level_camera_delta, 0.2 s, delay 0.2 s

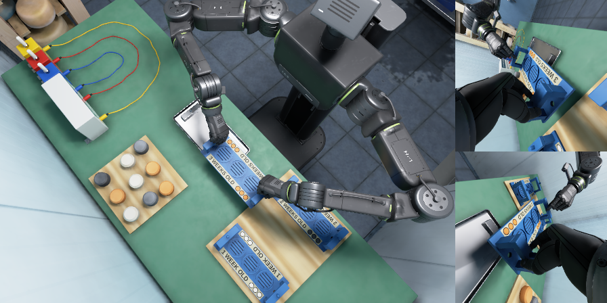R -34 971 315, -32 90 -29, 66 -1 -75, 10, tips 13 24 104, 14 54 105, 5 38 53, -9 35 47, -18 35 43. L 126 970 133, -31 91 -28, 66 0 -75, 10, tips 13 -24 104, 13 -54 105, 6 -38 53, -9 -36 47, -19 -35 42. Base. Camera 1123, 1 96 27, 100 -1 0

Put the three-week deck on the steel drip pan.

R441514592501500500490t503531486i505471485m500500500r500500500l500500500 L442513592501500501490t503469486i506528486r500500500l500500500 B500500500
